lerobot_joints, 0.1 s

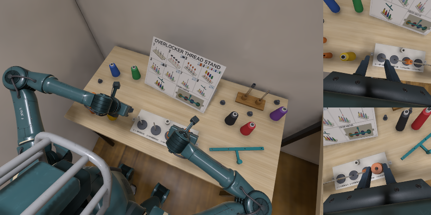R joints 80 47 -73 131 -119 97 78, 432 -156 195, 49 0 -87, 0 -100 0, 32. L joints 118 44 -108 130 -97 77 86, 409 143 217, 40 0 -92, 0 -100 0, 43. Torso joints 375. Base. Camera 180 -207 963, 37 24 -90, 46 -88 -5
{"right_j1.pos": 79.6, "right_j2.pos": 47.3, "right_j3.pos": -73.0, "right_j4.pos": 130.8, "right_j5.pos": -118.8, "right_j6.pos": 96.7, "right_j7.pos": 77.7, "right_grip.pos": 30, "left_j1.pos": 118.4, "left_j2.pos": 44.2, "left_j3.pos": -107.9, "left_j4.pos": 130.0, "left_j5.pos": -96.9, "left_j6.pos": 76.7, "left_j7.pos": 86.3, "left_grip.pos": 39, "t1.pos": 374.9, "forward.pos": 0.0, "left.pos": 0.0, "turn_left.pos": 0.0}

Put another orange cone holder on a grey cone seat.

{"right_j1.pos": 78.8, "right_j2.pos": 47.4, "right_j3.pos": -73.4, "right_j4.pos": 130.8, "right_j5.pos": -119.9, "right_j6.pos": 96.2, "right_j7.pos": 77.7, "right_grip.pos": 0, "left_j1.pos": 118.4, "left_j2.pos": 44.2, "left_j3.pos": -107.9, "left_j4.pos": 130.0, "left_j5.pos": -96.9, "left_j6.pos": 76.7, "left_j7.pos": 86.3, "left_grip.pos": 39, "t1.pos": 374.9, "forward.pos": 0.0, "left.pos": 0.0, "turn_left.pos": 0.0}
